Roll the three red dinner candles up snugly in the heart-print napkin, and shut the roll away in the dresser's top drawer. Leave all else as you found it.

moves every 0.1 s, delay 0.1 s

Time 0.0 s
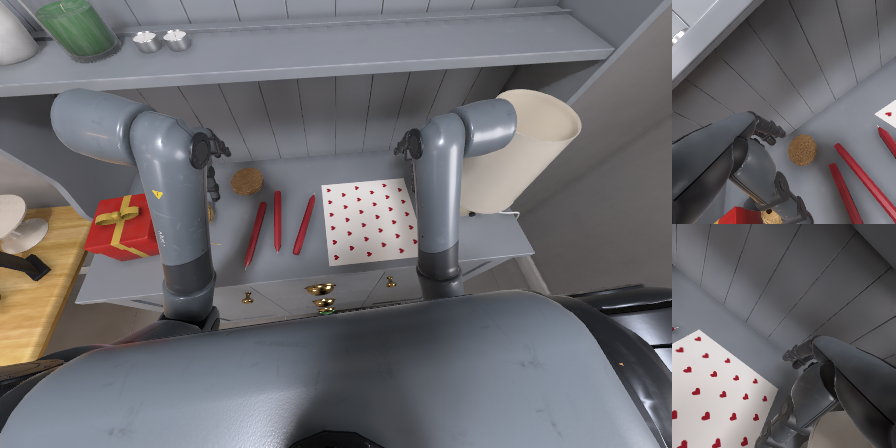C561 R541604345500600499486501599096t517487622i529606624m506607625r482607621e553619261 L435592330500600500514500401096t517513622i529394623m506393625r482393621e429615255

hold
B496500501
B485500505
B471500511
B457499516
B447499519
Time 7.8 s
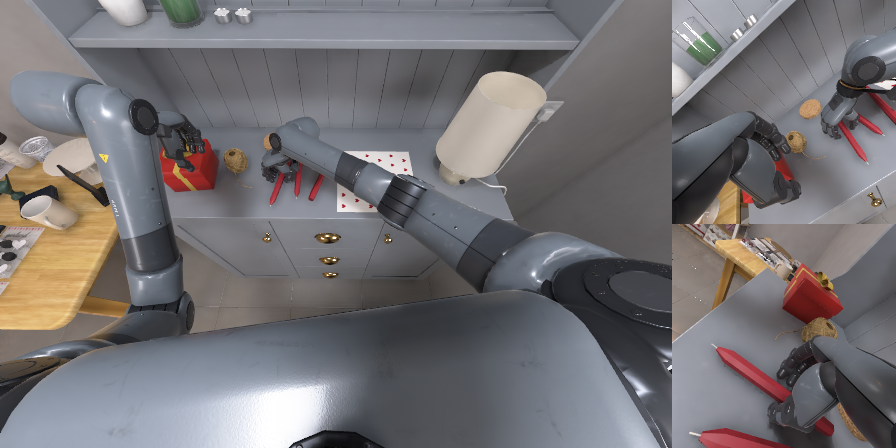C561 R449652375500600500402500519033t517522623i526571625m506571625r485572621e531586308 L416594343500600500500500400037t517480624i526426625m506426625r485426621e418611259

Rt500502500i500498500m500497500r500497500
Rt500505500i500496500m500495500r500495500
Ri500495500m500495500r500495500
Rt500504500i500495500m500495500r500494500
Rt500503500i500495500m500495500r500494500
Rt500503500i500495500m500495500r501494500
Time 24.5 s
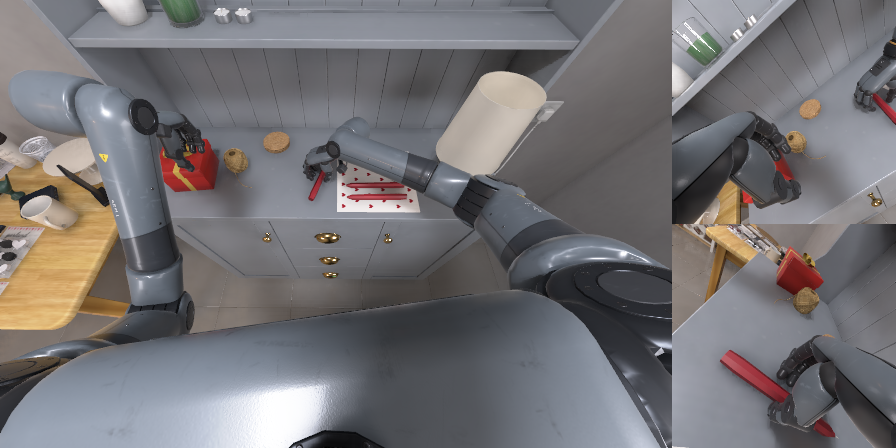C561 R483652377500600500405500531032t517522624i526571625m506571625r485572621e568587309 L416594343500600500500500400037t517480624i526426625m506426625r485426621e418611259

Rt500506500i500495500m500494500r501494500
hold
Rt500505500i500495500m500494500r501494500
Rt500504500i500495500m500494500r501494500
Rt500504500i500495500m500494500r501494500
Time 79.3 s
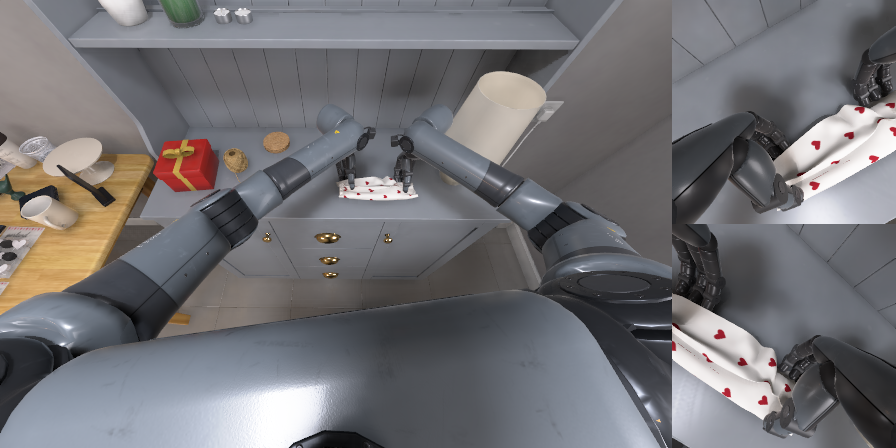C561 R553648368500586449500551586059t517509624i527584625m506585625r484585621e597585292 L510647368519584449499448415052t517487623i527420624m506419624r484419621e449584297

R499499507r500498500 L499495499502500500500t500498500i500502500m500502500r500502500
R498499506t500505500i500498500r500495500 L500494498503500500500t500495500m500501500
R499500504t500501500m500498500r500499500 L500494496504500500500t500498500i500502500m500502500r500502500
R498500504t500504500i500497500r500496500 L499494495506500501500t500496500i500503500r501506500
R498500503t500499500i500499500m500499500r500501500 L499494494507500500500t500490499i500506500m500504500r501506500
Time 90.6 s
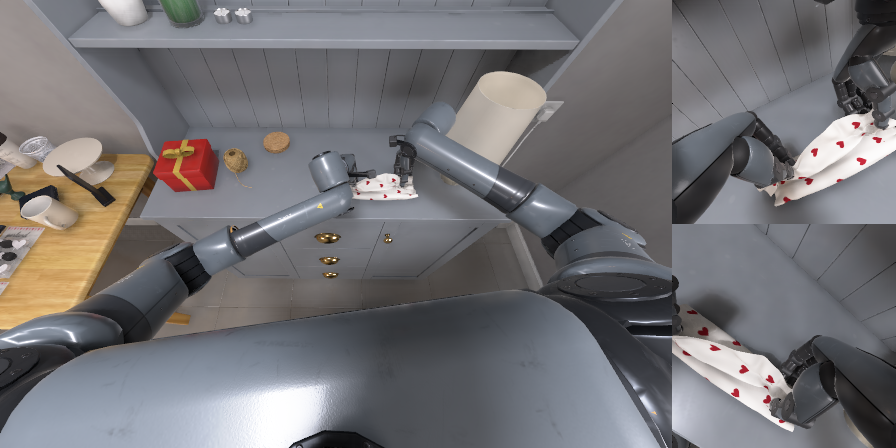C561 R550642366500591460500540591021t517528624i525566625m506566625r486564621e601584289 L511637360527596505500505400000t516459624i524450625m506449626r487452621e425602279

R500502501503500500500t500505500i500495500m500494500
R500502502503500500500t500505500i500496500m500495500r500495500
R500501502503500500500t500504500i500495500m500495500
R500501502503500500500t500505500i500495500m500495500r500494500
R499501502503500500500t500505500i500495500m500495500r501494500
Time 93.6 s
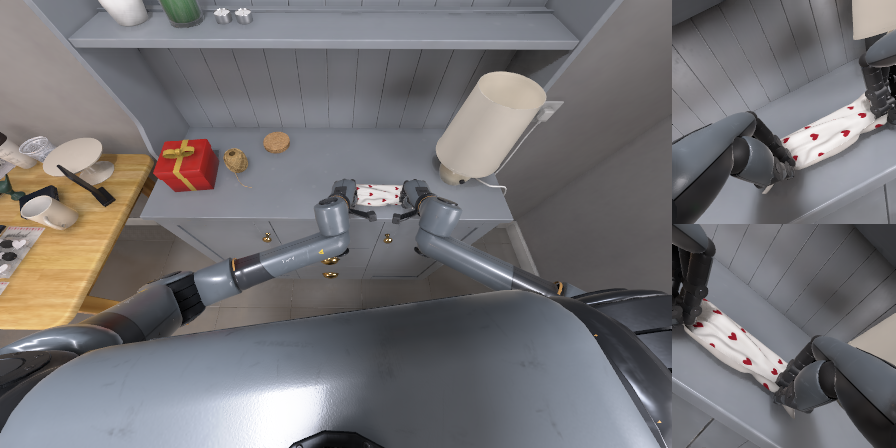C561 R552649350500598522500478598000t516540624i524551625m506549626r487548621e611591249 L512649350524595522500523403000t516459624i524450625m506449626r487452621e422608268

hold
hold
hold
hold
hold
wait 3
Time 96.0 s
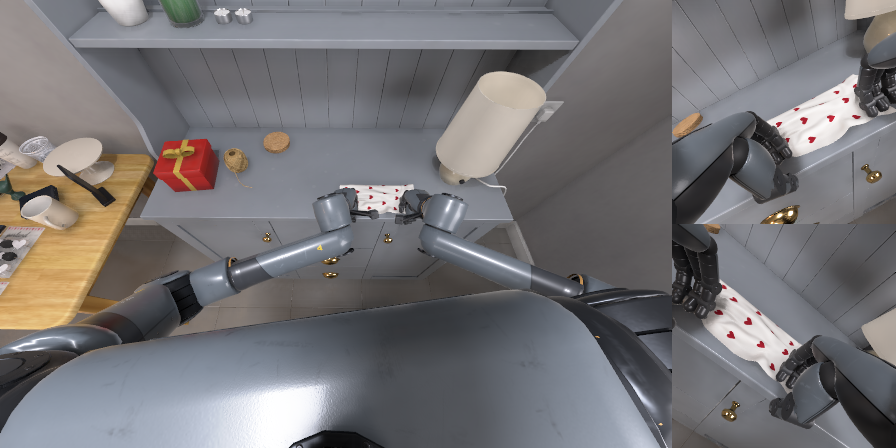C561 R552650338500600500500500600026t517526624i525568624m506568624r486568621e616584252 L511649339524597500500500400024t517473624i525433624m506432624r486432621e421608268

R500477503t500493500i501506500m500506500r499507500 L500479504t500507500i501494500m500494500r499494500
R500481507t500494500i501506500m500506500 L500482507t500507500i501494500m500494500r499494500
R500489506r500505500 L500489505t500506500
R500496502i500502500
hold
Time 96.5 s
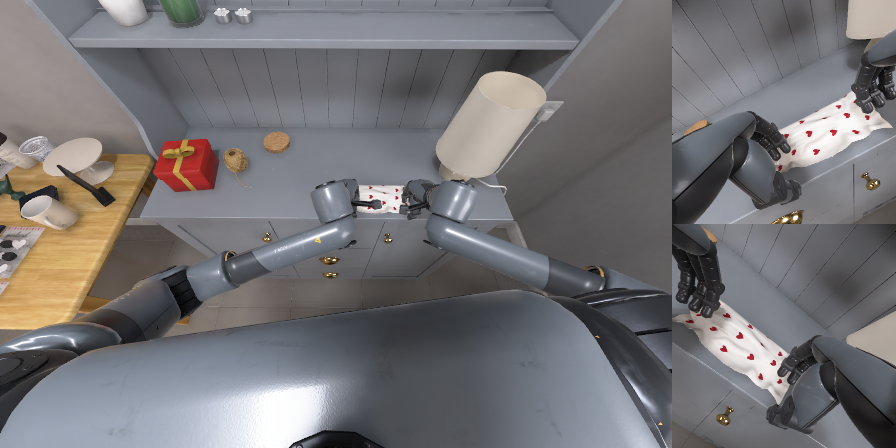C562 R552640339500600500500500600042t517518624i526576624m506576624r485576621e618580253 L511640340524597500500500400041t517482624i526424625m506424624r485424621e421607270

hold
hold
hold
hold
hold
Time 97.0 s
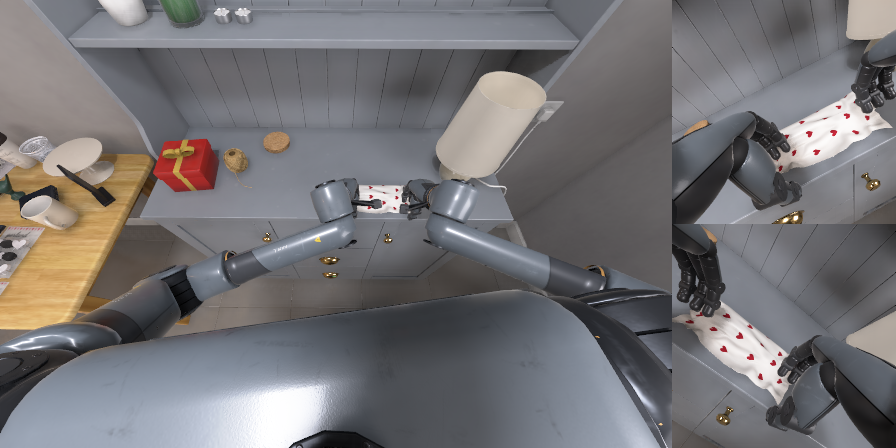C561 R552640339500600500500500600043t517517624i526576624m506577624r485577621e618580253 L511640340524597500500500400043t517483624i526424625m506423624r485423621e421607270

hold
hold
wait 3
Rt500498500i500502500m500501500r500502500 L503504495503507505500
Rt500493500i501507500m500507500r499507500 L506508490507514510500
Rt500488500i501513500m500512500r499512500 L507510487510519514500
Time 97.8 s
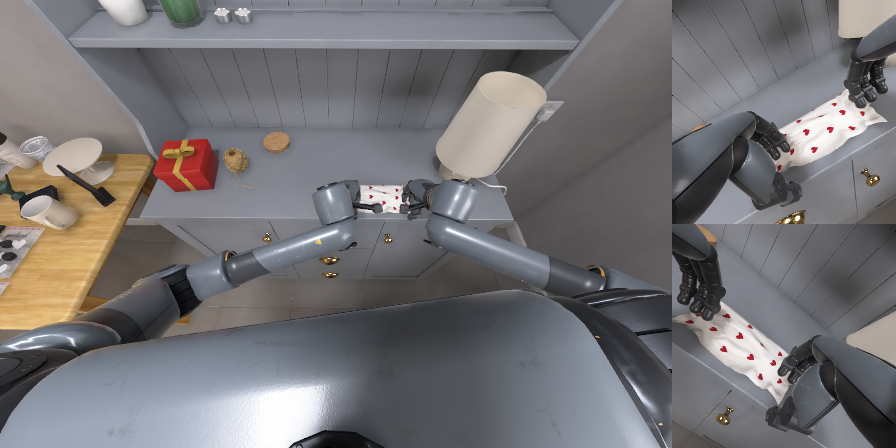C561 R552640339500600500500500600045t517516624i526577624m506577624r485578621e618580253 L512641338519598502493503400043t517483624i526423625m506423624r485423621e421606270

Rt500484500i502516500m500516500r499516500 L508512484511522517500e494490512
Rt500485500i501514500m500514500r499514500 L508512483512523518500
R498500501 L507511482512523518500
R493500507t500496500 L506511481511523518500
R486499515 L506510481511522519500
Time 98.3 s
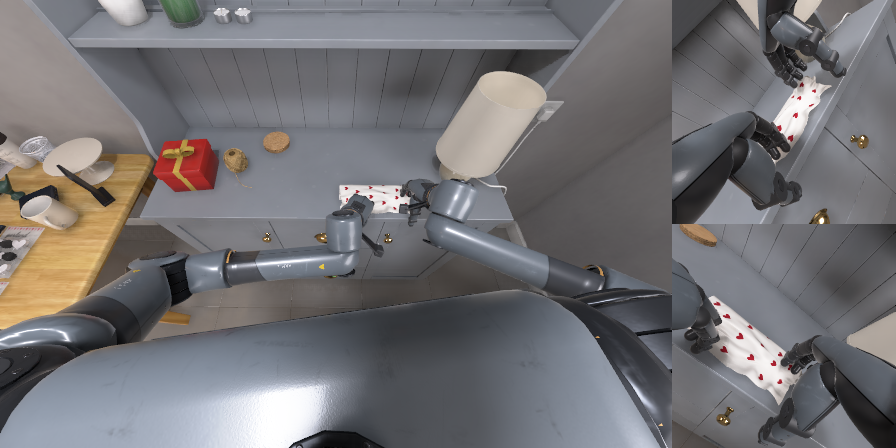C561 R552640340500600500500500600083t517497624i528596625m506596624r483597621e618580253 L515647330492597521451514414043t517483624i526423625m506423624r485423621e419602276

R481499520 L504511482511522520500e503489514
R479499521 L503512483511521520500e504489514
R479499522 L501513484511521521500e506491513
R479499522 L500515485510520522500e508492513
R479499522 L498517488510519522500e510492512
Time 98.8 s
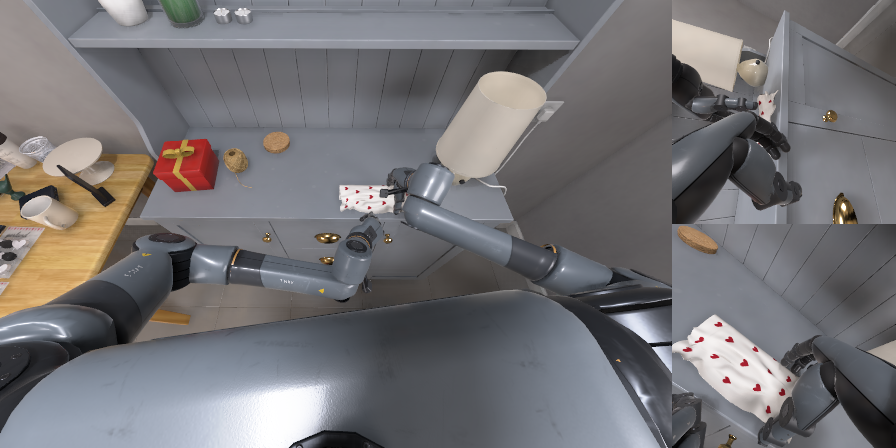C562 R541640350500600500501500600084t517497624i528597625m506597624r483597621e611589265 L516653322471583548418504443043t517483624i526423625m506423624r485423621e421597282

R480499521 L496519491510518523500e512492511
R482499519 L493521495509517525500
R485499515 L491523499508516525500
R491499509 L489526502507515526500
L487528504507515527500
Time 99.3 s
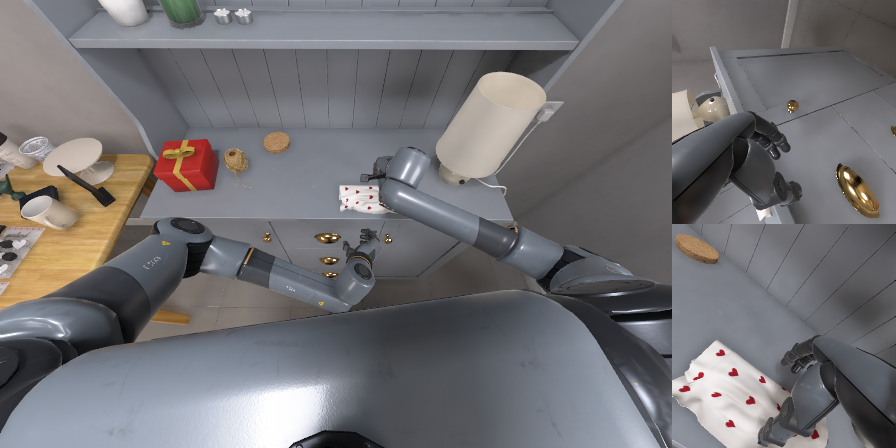C562 R532640360500600500500500600084t517497624i528597625m506597624r483597621e601594276 L512664320459556572409471471043t517483624i526423625m506423624r485423621e428594288

L484528505506515527500
L482528507506514527500e509507496
L480528508505514527500e503515488
L479529507504514528500e501517485
L478526508503514528500e498516483
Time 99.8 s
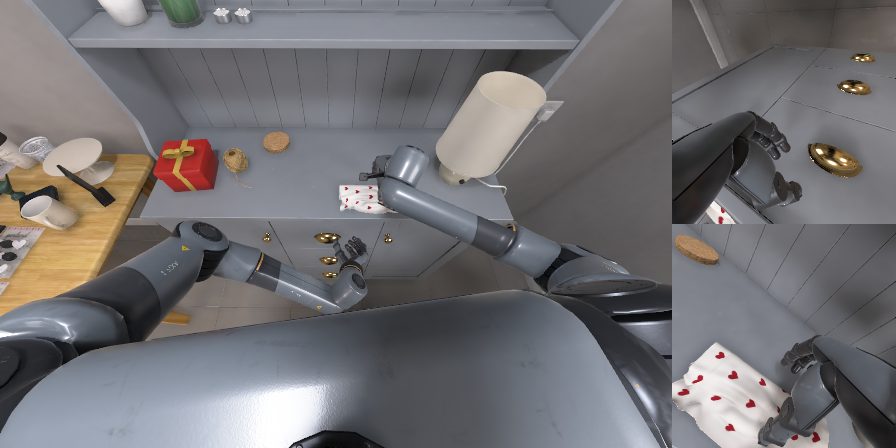C562 R532640361500600500500500600084t517497624i528597625m506597624r483597621e601594277 L503678324460525588429430488043t517483624i526423625m506423624r485423621e433596287

L478524507503515527500e498514484
L479522506503516527500e496512484
L480521505502516527500e496513483
L480520504502517527500e495511484
L481518503501517526500e495508488
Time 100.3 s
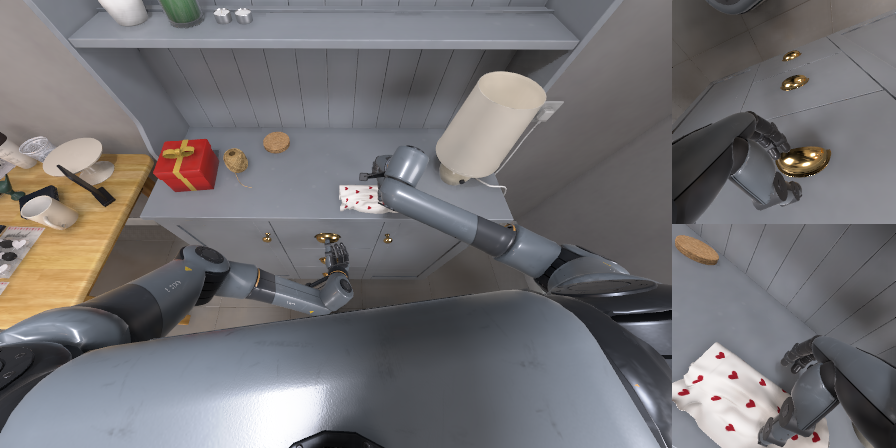C561 R532640361500600500500500600084t517497624i528597625m506597624r483597621e601594277 L493689328481504598471404498043t517483624i526423625m506423624r485423621e433604278

L484515502501514522500e496506491
L489511501501511516500e497505492
L494505500500506509500e497503495
hold
L500500500
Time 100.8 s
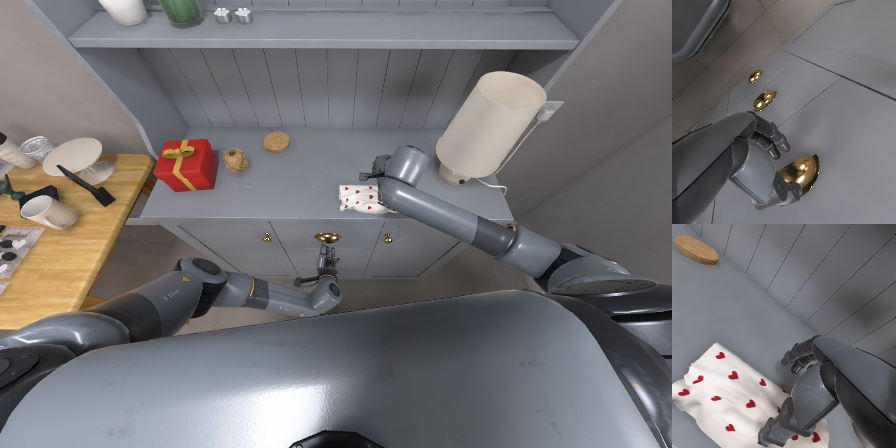C561 R532639361500600500500500600084t517497624i528597625m506597624r483597621e601594277 L487695328500500600501400500043t517483624i526423625m506423624r485423621e431607273

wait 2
Lt516494501i501489500m500496501
Lt542473493i503467496m500480503r499489501
Lt552451477i506446482m500453498r497466498
Lt536436461i505451476m500440485r495448487
Lt504439457i503471481m500452480r495448476
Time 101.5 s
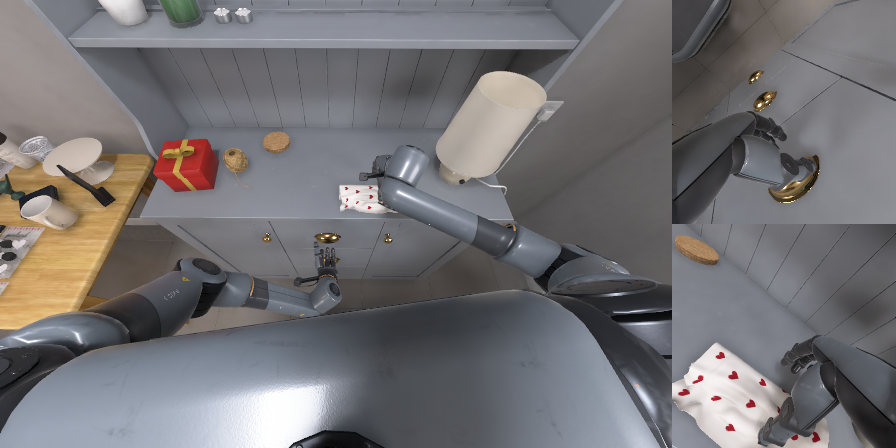C561 R532639361500600500500500600084t517497624i528597625m506597624r483597621e601594277 L487695328500500600500400500047t558460618i529391621m506401628r484410623e431607274

Lt486459471i501488490
Lt485480487i501493493m500487488r499490492
Lt494495497i500504502m500497496r500501501
Lt500500501i497527512m500516509r501512509
Lt503503502i495548510m500543514r503532513
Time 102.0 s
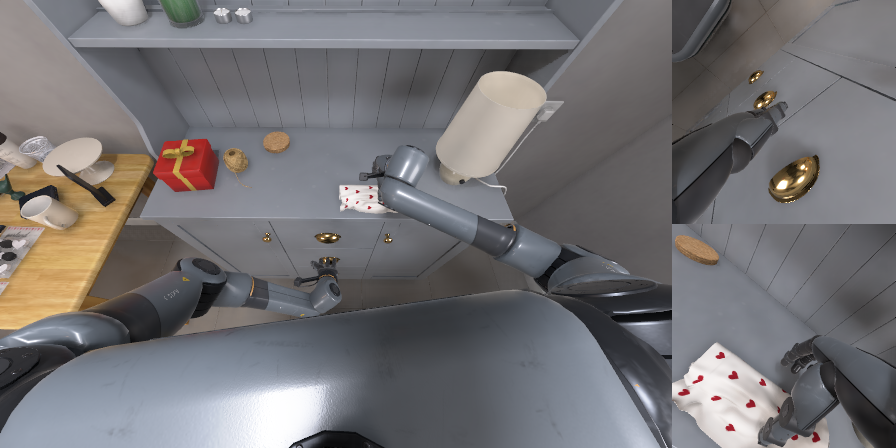C561 R532639361500600500500500600084t517497624i528597625m506597624r483597621e601594277 L487695328500500600500400500026t561399575i533361600m506351605r479361602e431607273

Lt507506503i496545501m500553506r504547506
Lt503504503i497531493m500543495r504545496
Lt503504502i499514494m500523493r502527493
Lm500509496
Lr500504498
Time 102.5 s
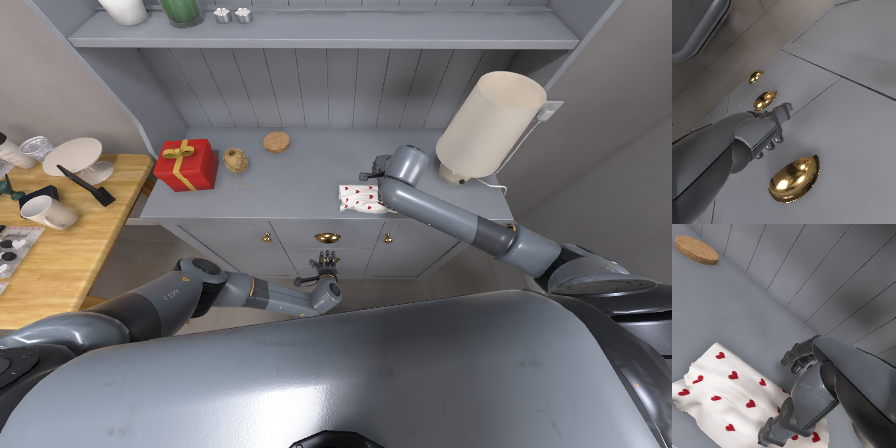C561 R532639361500600500500500600084t517497624i528597625m506597624r483597621e601594277 L487695328500500600500400500000t566404579i527417605m506412612r484417608e431607274

L500500501
L500501509
L500501518
L500501522
L500501521
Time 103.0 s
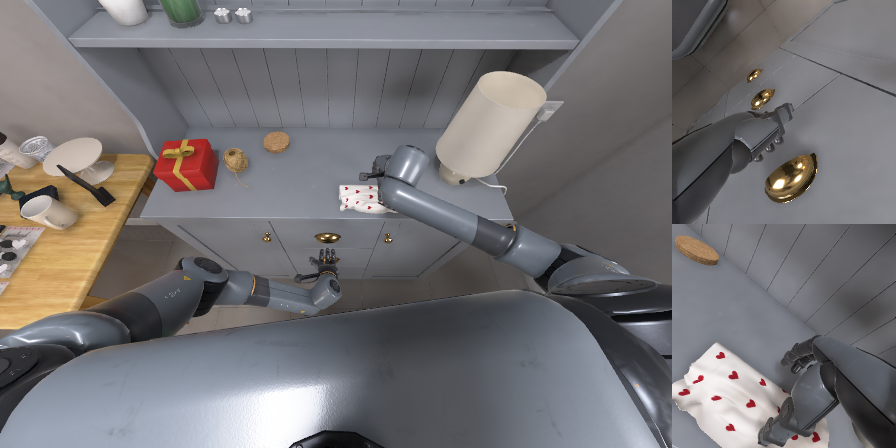C561 R532639361500600500500500600084t517497624i528597625m506597624r483597621e601594277 L487695332500500600500400500000t567405579i527419605m506415611r484421606e432607274

L500501517
L501500512
L500500510
L500500509
L499499507
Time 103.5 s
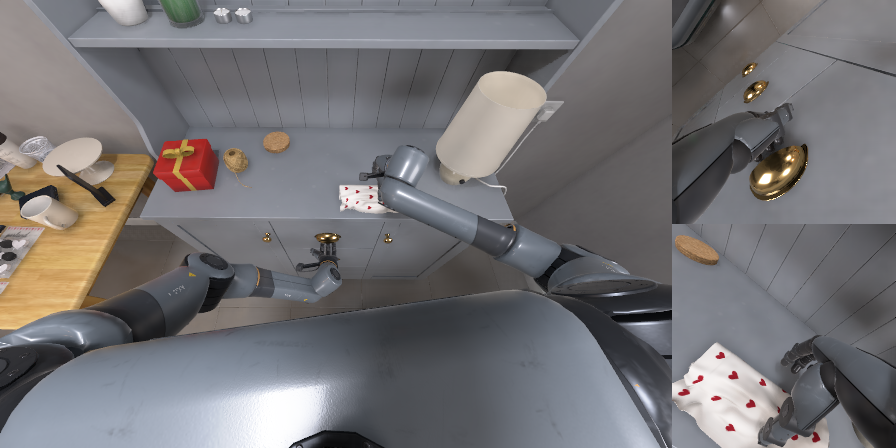C561 R532639361500600500500500600084t517497624i528597625m506597624r483597621e601594277 L487696340500500600500400500000t567405579i527419605m506415610r484421606e435606276

L499498506501500500500
hold
Lm500499503
hold
L499495502
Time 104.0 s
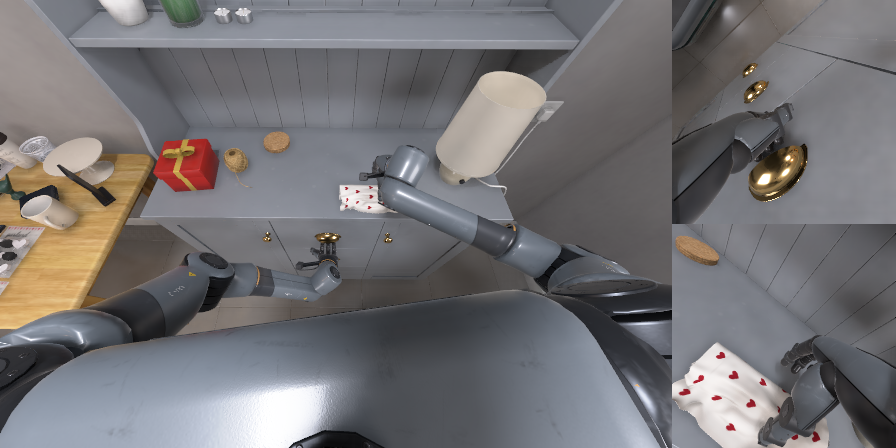C561 R532639361500600500500500600084t517497624i528597625m506597624r483597621e601594277 L487696341501501600500400501000t567405579i527419605m506416609r484421606e435606276

L499490500m500499503
L499486501m500500502
L500484501m500501502
L499484502
L499485502m500502501
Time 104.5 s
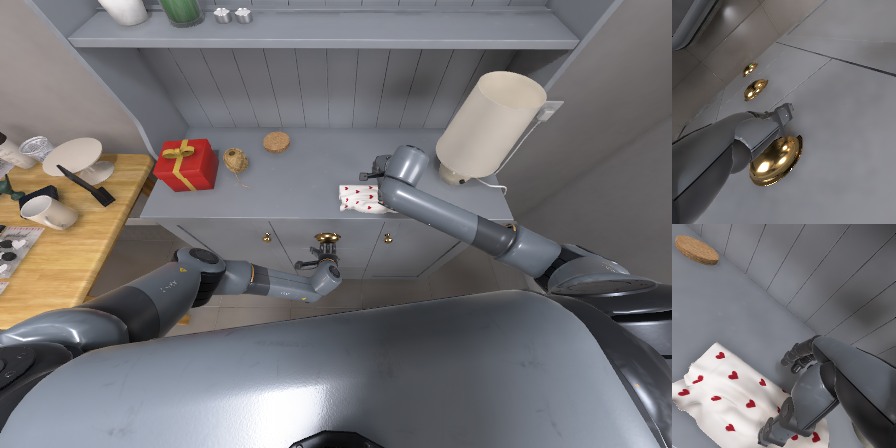C561 R532639361500600500500500600084t517497624i528597625m506597624r483597621e601594277 L487691340501501600500400501000t567405579i527419605m506414612r484421606e431604278

L499490503
L500496502m500502500
L500498496m500502500
L500499489i500501500m500502500e499500499
L500501477r500501499e496501496
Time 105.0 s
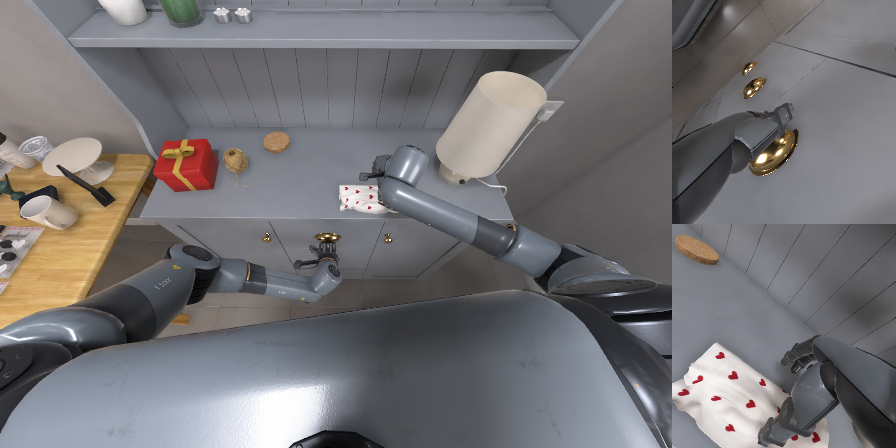C562 R532640360500600500500500600084t517497624i528597625m506597624r483597621e601594277 L487687339500500600500400500000t567405579i527418605m506416612r484420606e428603278

L500501465m500500499e493504492
L500501452i500503498r500502499e490506488
L499501448m500499499e490507487
L499500451r500501499e492507486
L499501453e494508485
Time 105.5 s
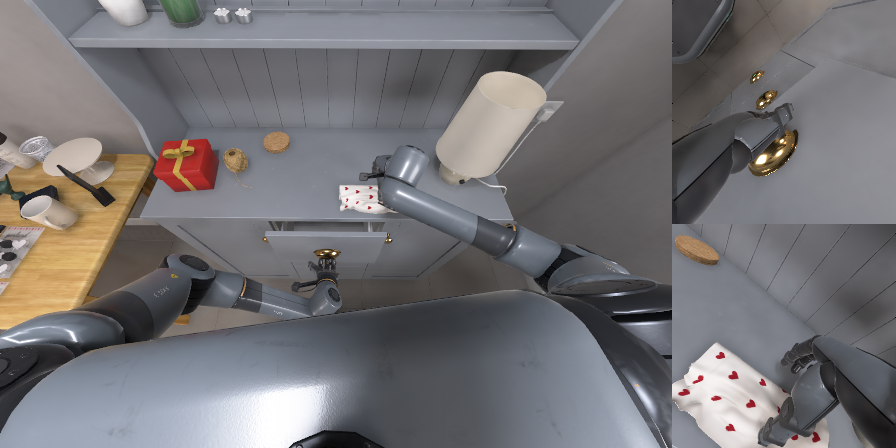C561 R532639361500600500500500600084t517497624i528597625m506597624r483597621e601594277 L487688321500499600500400499000t567405579i527419605m506415611r484421606e426605275

L499501454
L499501454
L499500453
L499500452
L499501452
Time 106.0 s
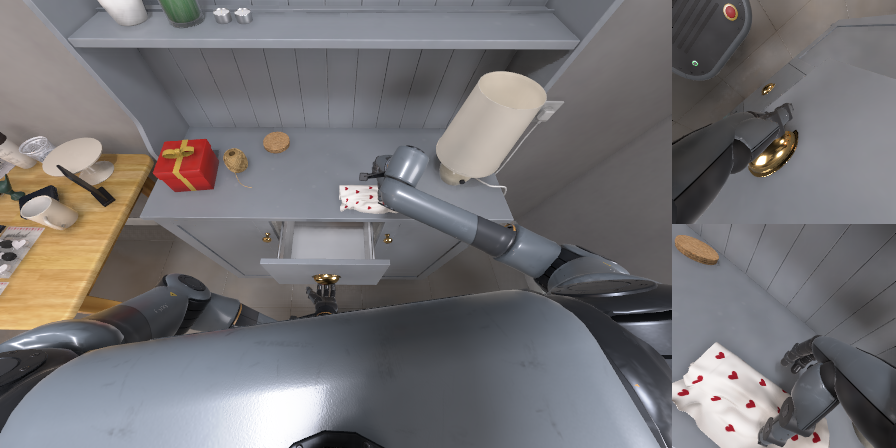C562 R532640360500600500500500600084t517497624i528597625m506597624r483597621e601594277 L487688298500499600500400499000t567405579i527420604m506415611r484422605e424610266

L499501454e502508483
L499500461r500500501e502506485
L499500471e499506484
L499500484e498504488
hold
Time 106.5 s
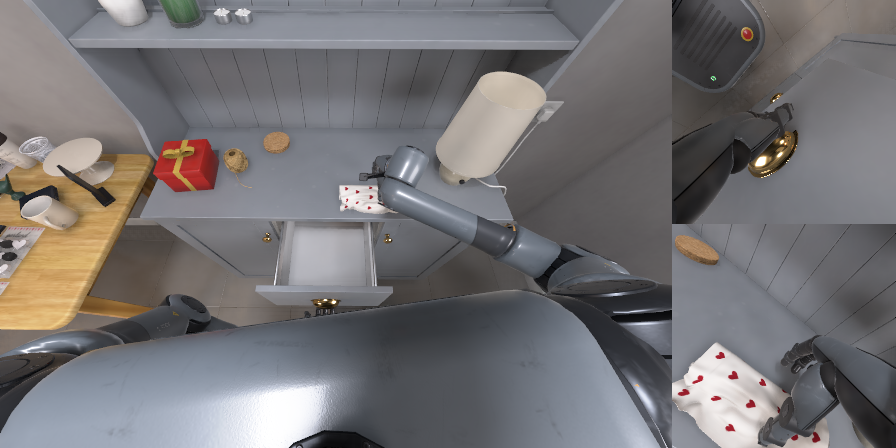C561 R532640361500600500500500600084t517497624i528597625m506597624r483597621e601594277 L487688280500500600500400500000t567405579i527420604m506415611r484421606e424614257

hold
L500501499i500499500
R500502500 Lr500499500
R500510499 L500500499
R500519499 Li500500501
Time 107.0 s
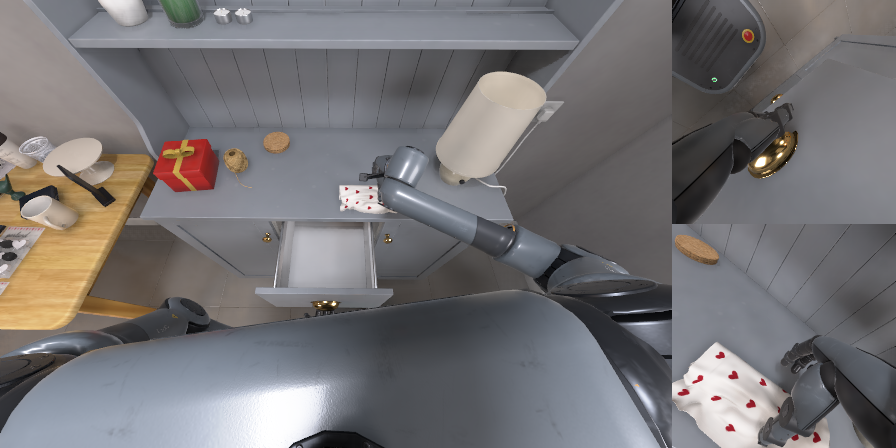C562 R532640361500600500500500600084t517497624i528597625m506597624r483597621e601595277 L487688279500500600500400500000t567405579i527419604m506415611r484421606e424614256

R500521500
R500518501
R500516500e498502500
R500514500
R500508500 Li500500499
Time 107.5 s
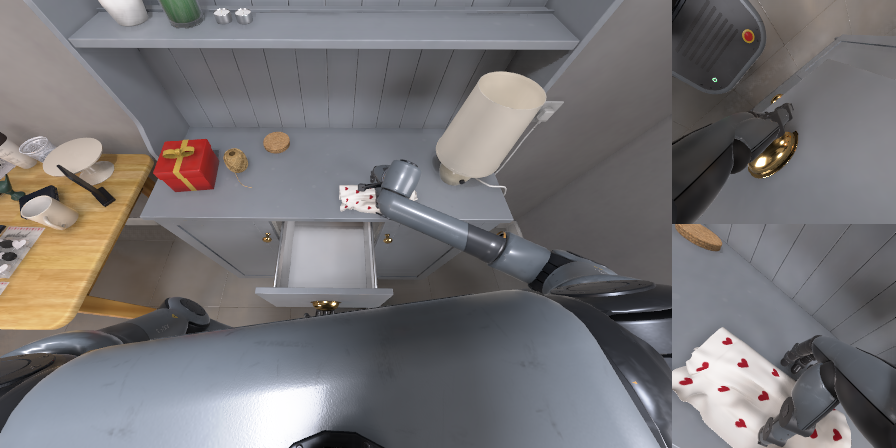C562 R532650360500600500500500600084t517497624i528597625m506597624r483597621e599597275 L487688279500500600500400500000t567405579i527419605m506415611r484421606e424614256

hold
hold
Rt500502500i500497500m500497500r500498500
Rt500508500i499491500m500491500r501492500
Rt500511500i499488500m500488500r501488500
Rt500510500i499488500m500488500r501488500
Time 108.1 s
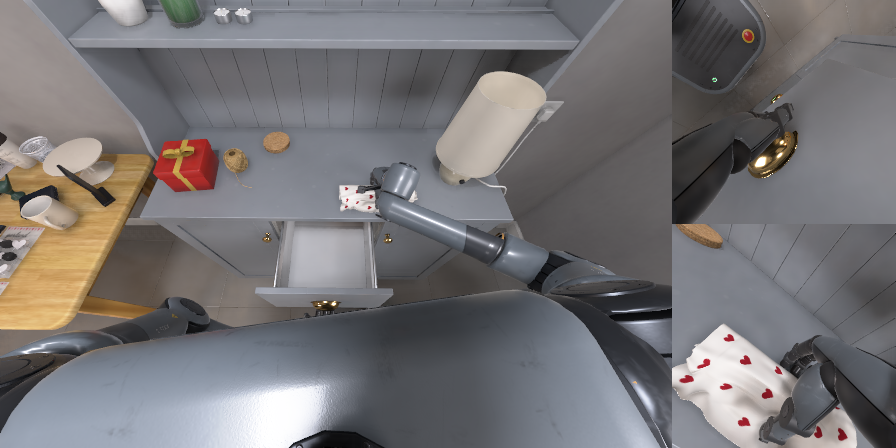C561 R532652361500600500500500600073t517501624i528591625m506591624r483592621e599597275 L487688279500500600500400500000t567405579i527419605m506415611r484421606e424614256

Rt500510500i499488500m500488500r501488500
Rt500510500i500495500m500494500r501490500
Rt500501500i500499500m500499500r500495500
Rt500506500i500497500m500499500r500499500
R500501500500501500500t501512499i499493499m500497499r500498499
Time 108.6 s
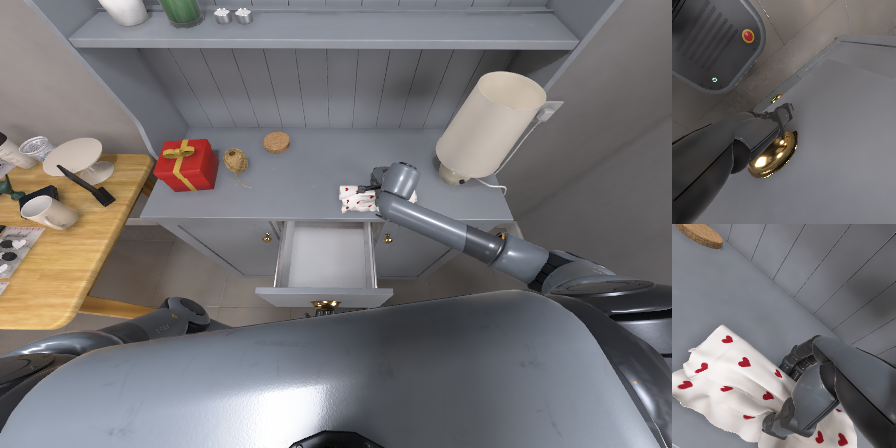C561 R532652361500600500500500600058t517507624i527582625m506582625r484580621e599597275 L487688279500500600500400500000t567405579i527419605m506415611r484421606e424614256

Rt501517499i499491499m500495499
Rt501517499i499490499
Rt501518499m500495499r500498500
hold
hold
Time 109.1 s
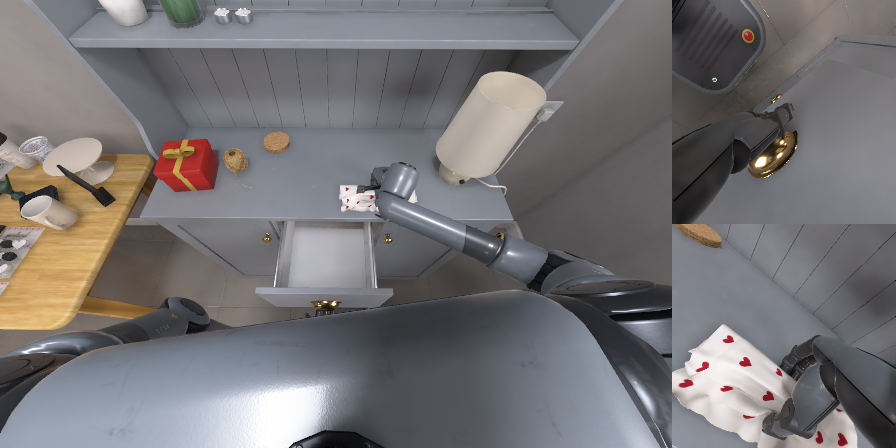C561 R532652361500600500501500600058t517507624i527581625m506582625r484581621e599597275 L487688279500500600500400500000t567405579i527419605m506415611r484421606e424614256

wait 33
Li500500501
hold
hold
hold
Li500500499
hold
hold
hold
hold
hold
hold
hold
hold
Rt501526497i499486498m500492498r500497500
Rt502529496i499484498m500491498r500496500
hold
hold
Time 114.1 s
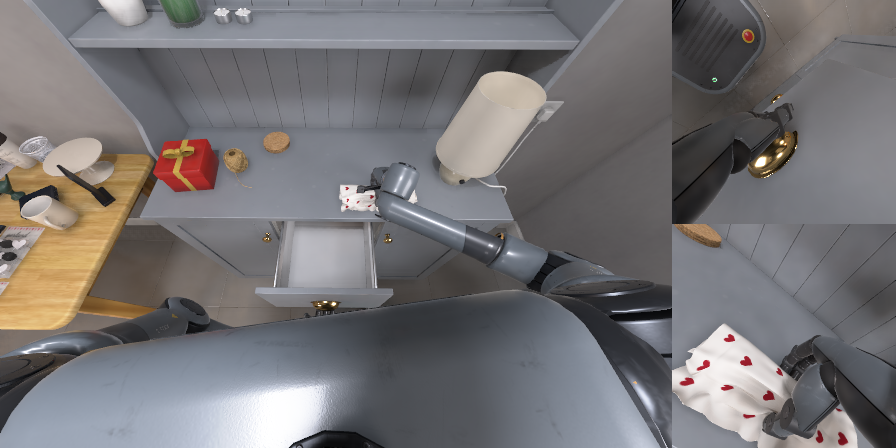C561 R532652361500600500501500600056t517508624i527581625m506581624r484581621e599597275 L487688279500500600500400500000t567405579i527419605m506415611r484421606e424614256

Rt502523495i499485497m500490499r500496500
Rt502517497i499486498
Rt501514497i499488498m500492499r500497500
Rt501510499i499490499m500493500
Rt501507499i499493499m500494500 Li500501499
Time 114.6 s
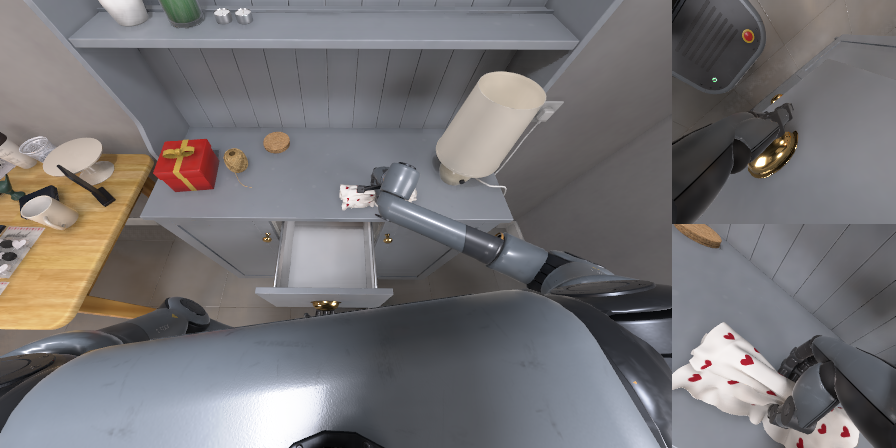C561 R532652361500600500501500600037t516520623i526573625m506575624r485575621e599597275 L487688279500500600500400500000t567405579i527419605m506415611r484421606e424614256

Rt501505500i500494500m500495500
Rt501504499
Rt501503500i500496499
hold
Rt501503500i500497499
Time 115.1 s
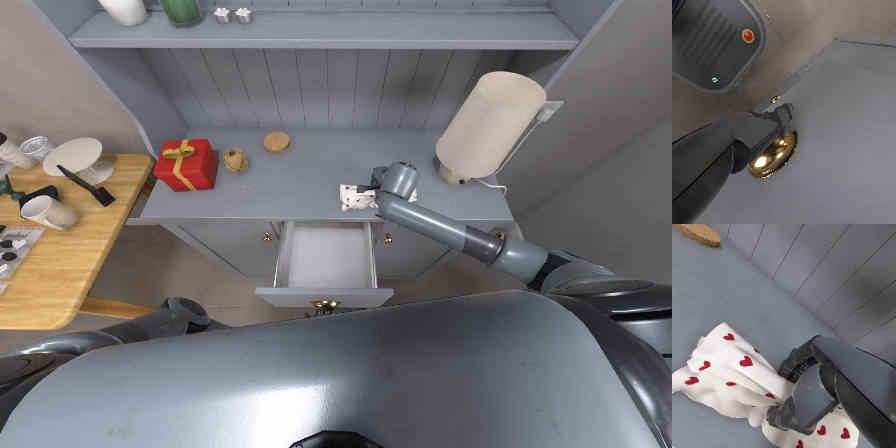C562 R532652361500600500501500600038t516517623i526572625m506573625r485574621e599597275 L487688279500500600500400500000t567405579i527419604m506415611r484421606e424614256

hold
Rt500503500i500498500 Li500500501
hold
Rm500498499
Rt500503500
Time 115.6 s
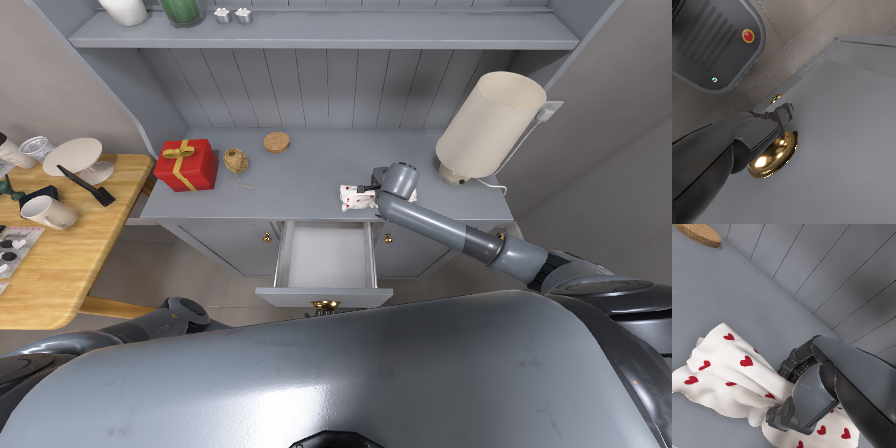C561 R532652361500600500501500600039t516516624i526571625m506572625r485574621e599597275 L487688279500500600500400500000t567405579i527419605m506415611r484421606e424614256

hold
hold
Rt500502500i500500499m500499500r500501500
Rt500501500i500503500m500503500r500502500 Li500500499
Rt501500500i501506500m500505500r500504500
Rm500505500
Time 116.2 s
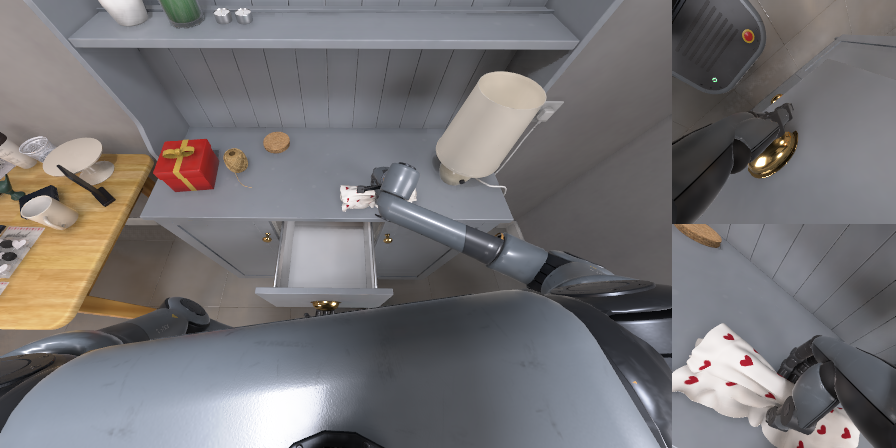C561 R532652361500600500501500600041t516516624i526573624m506574625r485576621e599597275 L487688279500500600500400500000t567405579i527419605m506415611r484421606e424614256

Ri500504500
hold
hold
hold
R500497500
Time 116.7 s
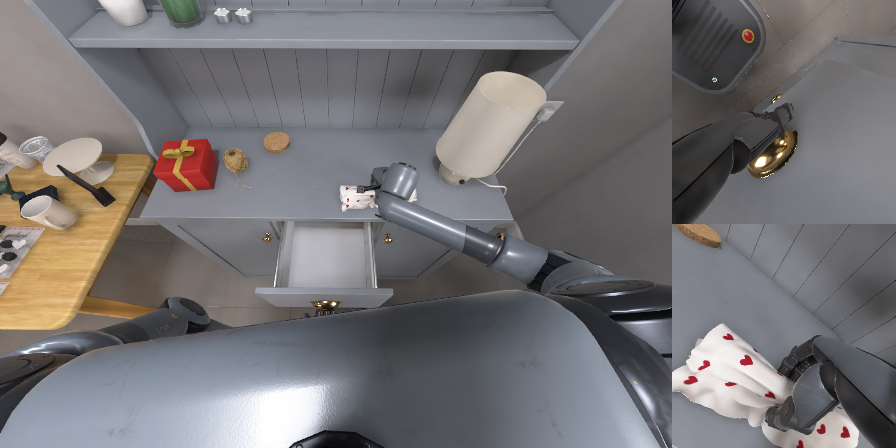C561 R532652361500600500501500600045t517516624i526578625m506578625r485578621e599597275 L487688279500500600500400500000t567405579i527419604m506415611r484421606e424614256

R500494500
R500492500
R500492499
hold
hold
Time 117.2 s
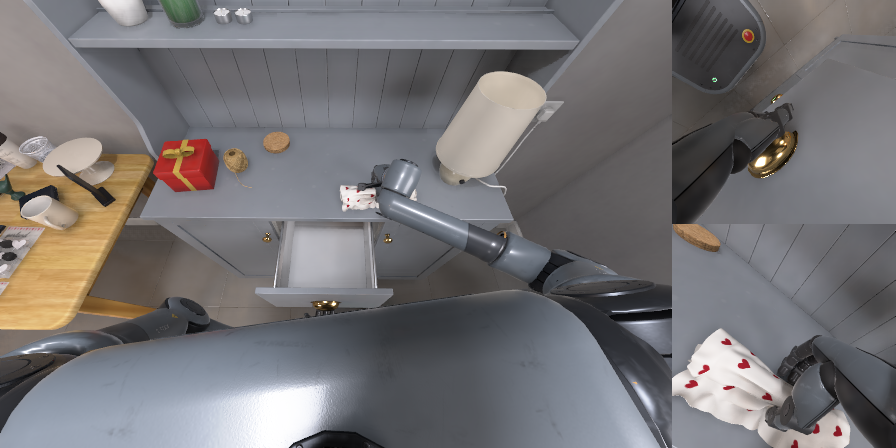C562 R532649360500600500501500600045t517516624i526578625m506578625r485578621e599597275 L487688279500500600500400500000t567405579i527419604m506415611r484421606e424614256

Rt500503500i500498500m500498500r500498500
Rt500506500i500495500m500495500r500495500
R500499500m500495500 Li500500501
Rt500505500i500495500m500495500r500495500
Rt500504500i500495500m500494500r500495500
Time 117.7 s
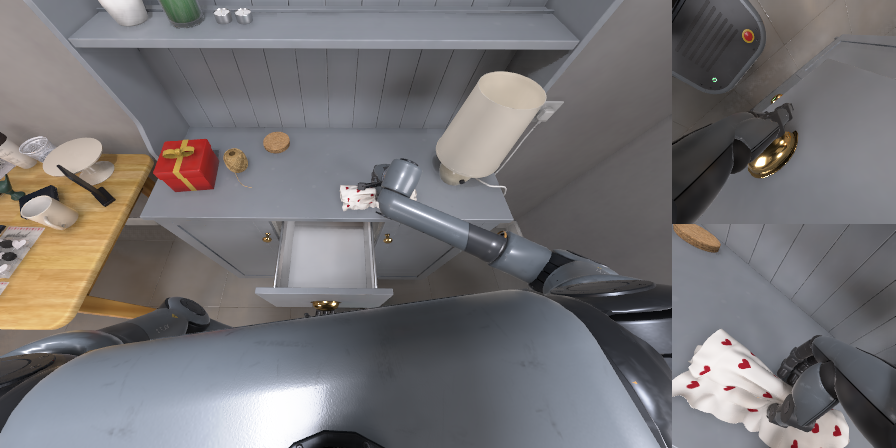C562 R532649360500600500501500600036t517521624i526573625m506573625r485574621e599597275 L487688279500500600500400500000t567405579i527419605m506415611r484421606e424614256

Rt500504500i500495500r500495500
Rt500505500i500495500m500499500r500495500
Rt500505500i500495500r500495500 Li500500499
R500501500t499500500i500495500r500495500
Ri500495500m500501500r500495500
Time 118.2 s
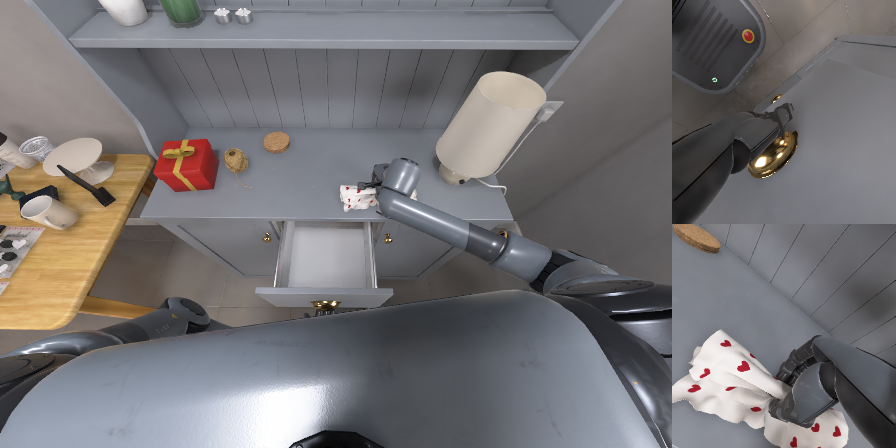C561 R532648361500600500501500600025t517527624i525566625m506570625r486566621e599597276 L487688279500500600500400500000t567405579i527419605m506415611r484421606e424614256

Ri500495500r500495500
Ri500495500r500495500
Ri500495500r500500499
Rt501509498i500498499m500497499r500498499
Rt501511498i500498499
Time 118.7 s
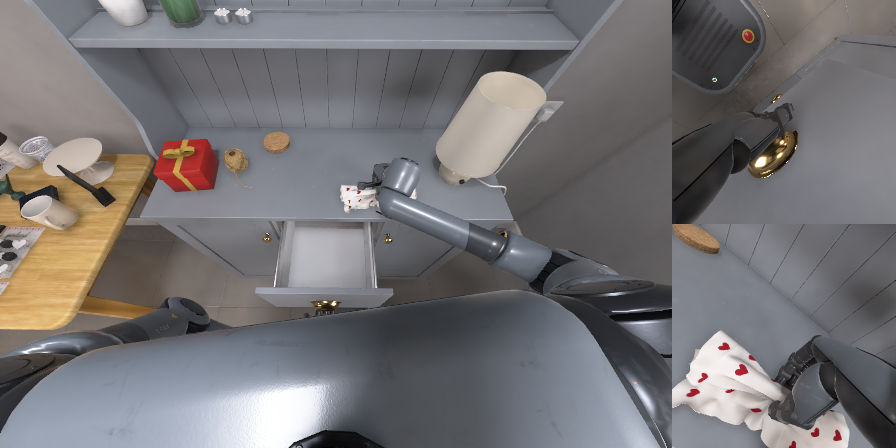C561 R532648361500600500501500600025t516523624i525559625m506571625r486562621e599597276 L487688279500500600500400500000t567405579i527419605m506415611r484421606e424614256

Rm500497499r500499500 Li500501500
Rt501510498i500496499m500498500
R500499500t501510498
R500495500t501512498i500494499m500498500
R500490500t501513497i499493498
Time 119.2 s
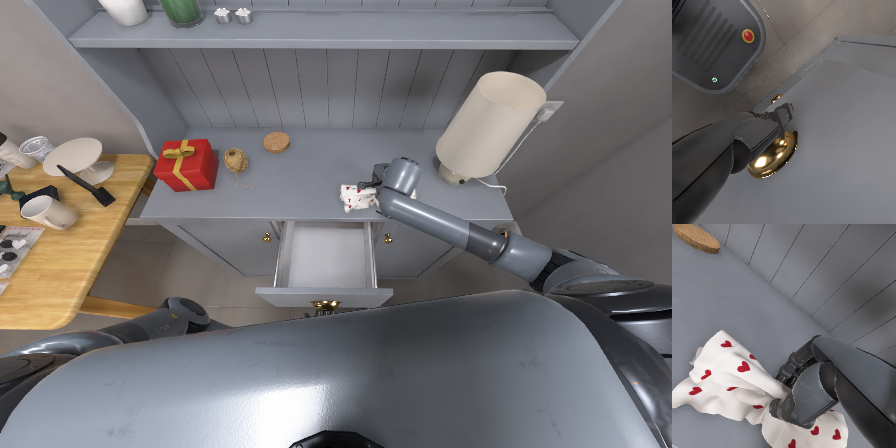C561 R532648361500600500501500600021t517527624i525561625m506567624r486563621e599597276 L487688279500500600500400500000t567405579i527419605m506415611r484421606e424614256

R500486500t501514496i499492497m500498499
R500484500t501515496i499490497m500497499
R500484499t501516496r500497499
R500488499t501517496i499489497
Rt502518495i499488496
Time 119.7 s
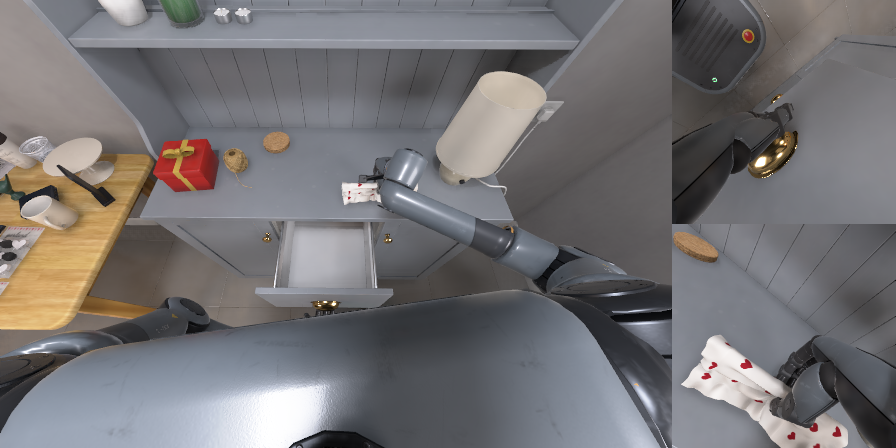C562 R532641360500600500501500600019t517528624i525562625m506564623r486564621e600595276 L487688279500500600500400500000t567405579i527419605m506415611r484421606e424614256

Rt502519495i499487496m500498500 Li500500499
R500499500t502521494
Rt502522493i499486495m500497499
Rt502523493i499485495r500496499
Rt502524492m500496499
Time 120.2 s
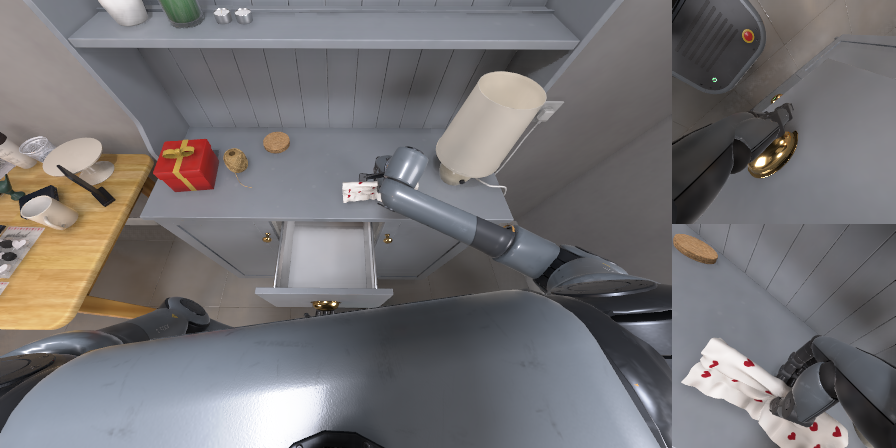C562 R532640360500600500501500600018t517528624i525562625m506564624r486564621e601595277 L487688279500500600500400500000t567405579i527419604m506415611r484421606e424614256

Li500499500
hold
Ri499485495 Li500500501
hold
hold
hold
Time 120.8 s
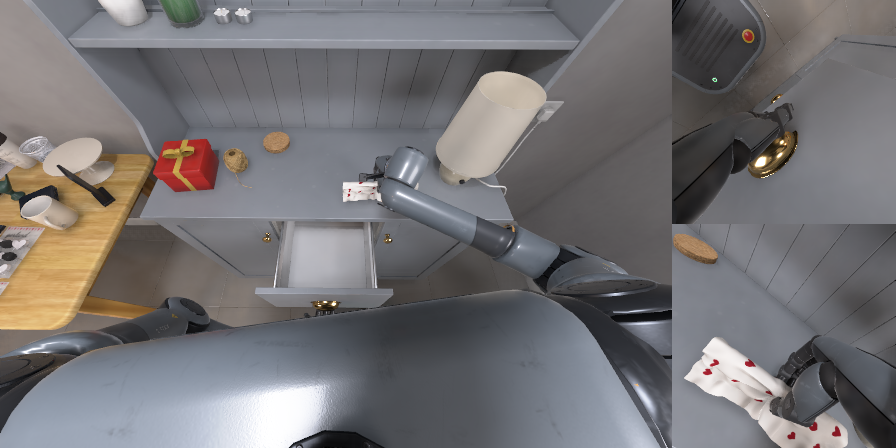C562 R532640360500600500501500600018t517528624i525561625m506564624r486564622e601595277 L487688279500500600500400500000t567405579i527419605m506415611r484421606e424614256

hold
R490498492498500500500
R480496484496500500500
R472494479494499500500e488505510
R468494476493499500500e485506512
R467494475493500500500 Li500500499
